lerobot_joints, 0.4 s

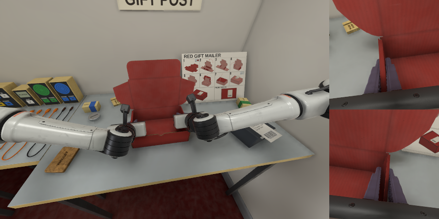R joints 96 42 -115 126 -156 74 -77, 550 -155 47, 82 1 -58, 1 -100 0, 16. L joints 96 25 -116 120 -153 80 -68, 546 82 31, 82 0 -58, 0 -100 1, 9. Torso joints 253. Base. Head -9 40. Camera 153 -12 432, 76 -11 -64, -15 -99 0
{"right_j1.pos": 96.4, "right_j2.pos": 42.2, "right_j3.pos": -114.5, "right_j4.pos": 126.1, "right_j5.pos": -155.9, "right_j6.pos": 74.2, "right_j7.pos": -77.4, "right_grip.pos": 13, "left_j1.pos": 96.2, "left_j2.pos": 25.4, "left_j3.pos": -116.0, "left_j4.pos": 119.7, "left_j5.pos": -152.6, "left_j6.pos": 80.2, "left_j7.pos": -68.3, "left_grip.pos": 7, "t1.pos": 252.9, "forward.pos": 0.0, "left.pos": 0.0, "turn_left.pos": 0.0, "pan.pos": -8.5, "tilt.pos": 40.1}

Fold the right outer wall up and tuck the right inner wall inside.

{"right_j1.pos": 96.5, "right_j2.pos": 42.4, "right_j3.pos": -114.6, "right_j4.pos": 125.6, "right_j5.pos": -154.9, "right_j6.pos": 73.7, "right_j7.pos": -78.0, "right_grip.pos": 0, "left_j1.pos": 95.1, "left_j2.pos": 24.7, "left_j3.pos": -117.2, "left_j4.pos": 119.8, "left_j5.pos": -156.1, "left_j6.pos": 81.8, "left_j7.pos": -66.5, "left_grip.pos": 6, "t1.pos": 252.5, "forward.pos": 0.0, "left.pos": 0.0, "turn_left.pos": 0.0, "pan.pos": -8.5, "tilt.pos": 40.1}
